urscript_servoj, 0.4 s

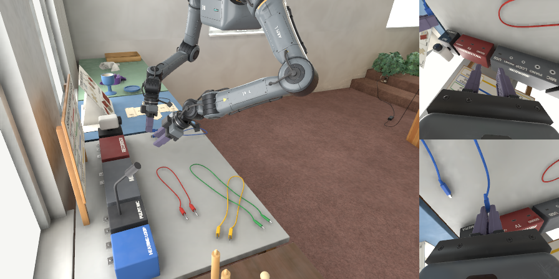R joints 0 23 -37 93 -36 -56 75, 361 -91 93, 21 22 -95, -3 98 22, 8. L joints -12 50 -40 112 -4 -24 63, 369 175 179, 59 -42 -69, 24 90 -35, 35. Torso joints 651. Base. Camera 533 1103 699, -33 -81 -49, -93 37 2
servoj([0.0027, 0.3930, -0.6422, 1.6318, -0.6230, -0.9711, 1.3131]) # right
rq_move(234) # right
servoj([-0.2157, 0.8696, -0.6981, 1.9584, -0.0716, -0.4144, 1.1058]) # left
rq_move(159) # left
set_torso([0.651])
set_base([0.000, 0.000, 0.0000])

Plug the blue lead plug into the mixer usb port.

servoj([-0.0385, 0.3439, -0.6231, 1.5819, -0.3978, -0.5144, 1.2231]) # right
rq_move(255) # right
servoj([-0.1453, 0.6683, -0.7699, 1.6902, -0.1230, -0.0097, 1.0652]) # left
